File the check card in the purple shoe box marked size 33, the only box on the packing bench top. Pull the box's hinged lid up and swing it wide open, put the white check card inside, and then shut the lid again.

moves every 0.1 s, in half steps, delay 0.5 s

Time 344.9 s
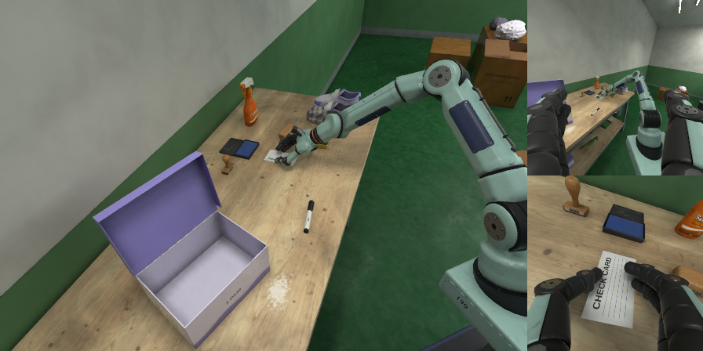C542 R502705508428564528525485596042t500468676i515524676m485539678e617608458 L592577274482507598597484519153t500592677i515409678m485409678e688562233

R500472500
R500482500i500501500m500490498
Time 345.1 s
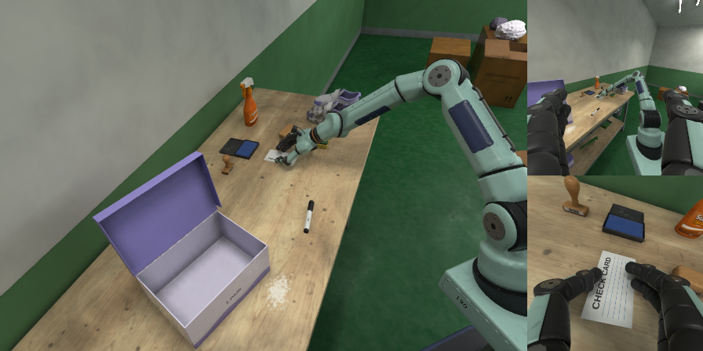C542 R503705508429564528525486596043t500467676i515526676m485538678e617607458 L592577274482507598597484519153t500592677i515409678m485409678e688562233

hold
hold
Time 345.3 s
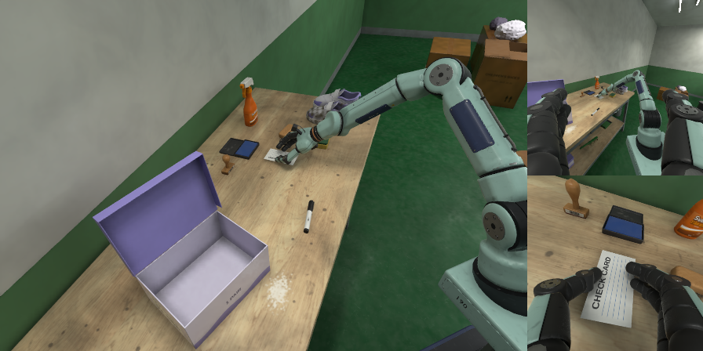C542 R503703508428564528525486596043t500467676i515526676m485538678e617606457 L592577274482507598597484519153t500592677i515409678m485409678e688562233

hold
R498494487500498500500
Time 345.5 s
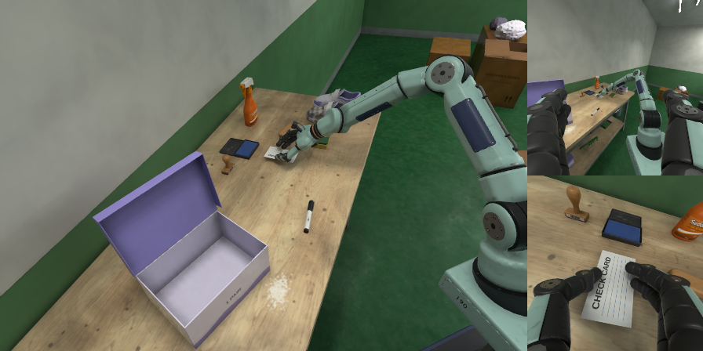C542 R503700508428564528525486596043t500467676i515526676m485538678e617604456 L592577274482507598597484519153t500592677i515409678m485409678e688562233

R497488470500496500500
R495482449500492500500
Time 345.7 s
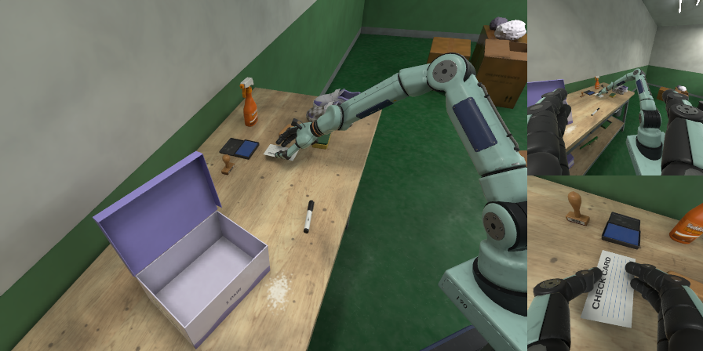C542 R503697508429564528525486596043t500467676i515526676m485538678e617602455 L592577274482507598597484519153t500592677i515409678m485409678e688562233

R493476435499490498500
R492472424499488498500
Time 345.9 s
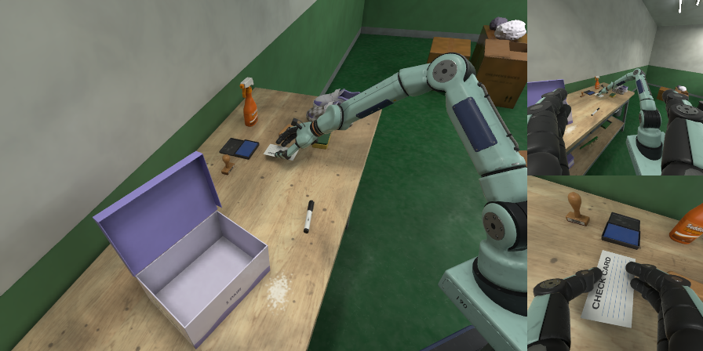C542 R503697508429564528525486596043t500467676i515527676m485538678e617602455 L592577274482507598597484519153t500592677i515409678m485409678e688562233

R490470416499486498500
R492470415499486498500
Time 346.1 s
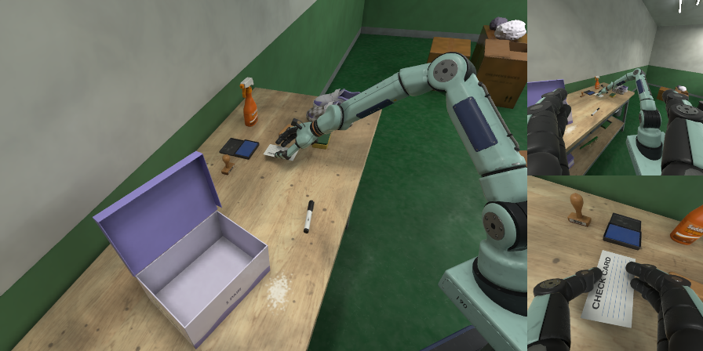C542 R502696506428564527524486596043t500467676i515527676m485538678e618602455 L592577274482507598597484519153t500592677i515409678m485409678e688562233

R490468414499486498500
R490470414499484498500
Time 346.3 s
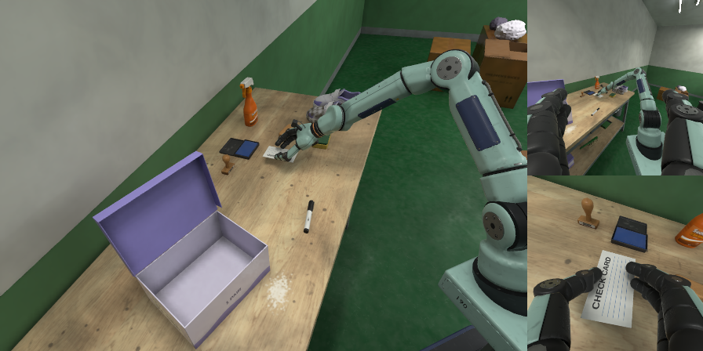C542 R502695500428564525521486597043t500467676i515527676m485538678e618600453 L592577274482507598597484519153t500592677i515409678m485409678e688562233

R490470414499484498500
R490470416499486498500
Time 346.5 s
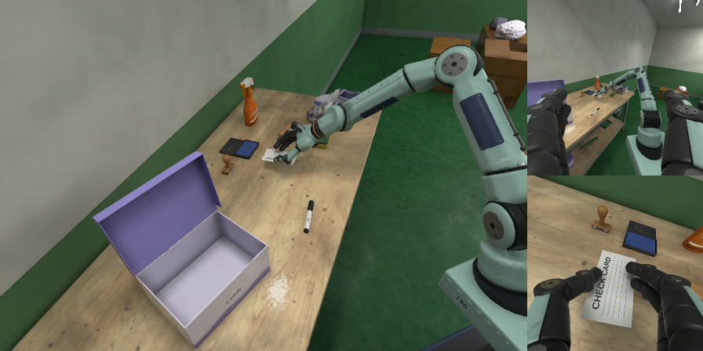C542 R501691491427565521516486598043t500467676i515527676m485538678e619596450 L592577274482507598597484519153t500592677i515409678m485409678e688562233

R490470416499486498500
R490470414499486498500
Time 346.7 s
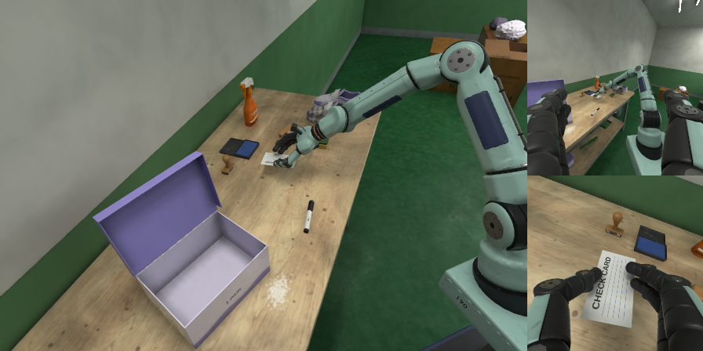C542 R500688482426565518512486598043t500467676i515527676m485538678e619592447 L592577274482507598597484519153t500592677i515409678m485409678e688562233

R490470416499486498500
R490468414499484498500
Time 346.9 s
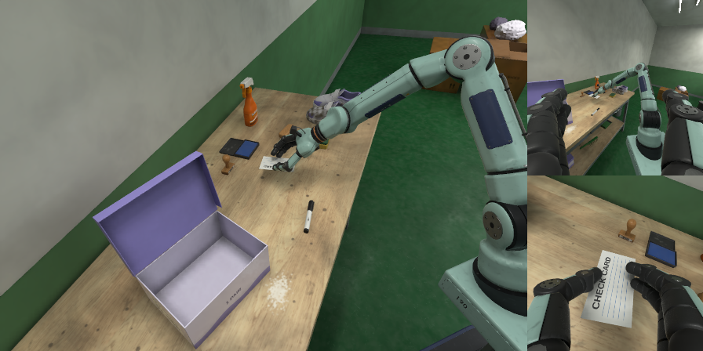C542 R499685473426566514506486599043t500467676i515527676m485538678e620588444 L592577274482507598597484519153t500592677i515409678m485409678e688562233

R490468414499484498500
R490470414500486500500
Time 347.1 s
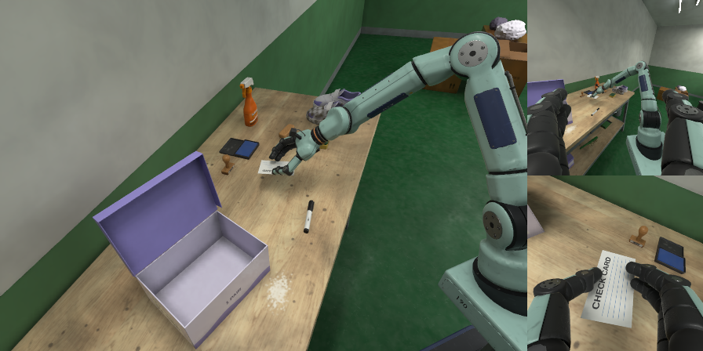C542 R498682464426566510501486599043t500467676i515527676m485538678e620585441 L592577274482507598597484519153t500592677i515409678m485409678e688562233

R490470414500486500500
R488470415499486498500
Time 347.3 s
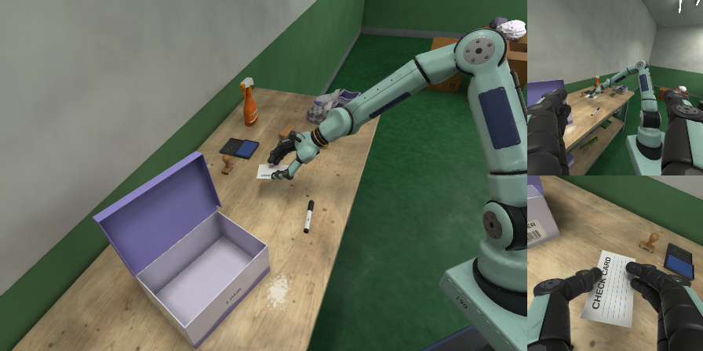C542 R497679455426567506496486599043t500467676i515527676m485538678e620581437 L592577274482507598597484519153t500592677i515409678m485409678e688562233

R486472416499486498500
R481474414499486498500
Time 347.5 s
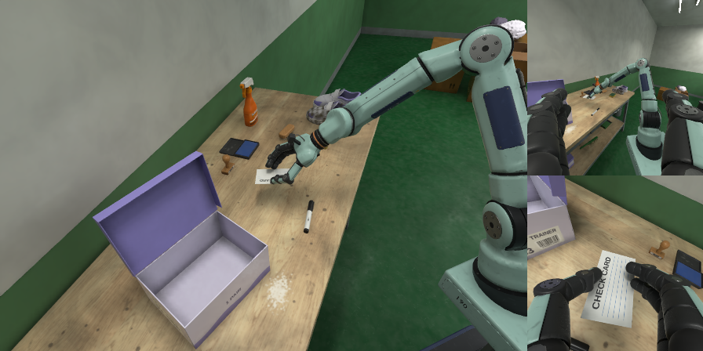C542 R496675446426567502490486599043t500467676i515527676m485538678e619578433 L592577274482507598597484519153t500592677i515409678m485409678e688562233

R474478419499486498500
R471482430499488498500e479498484
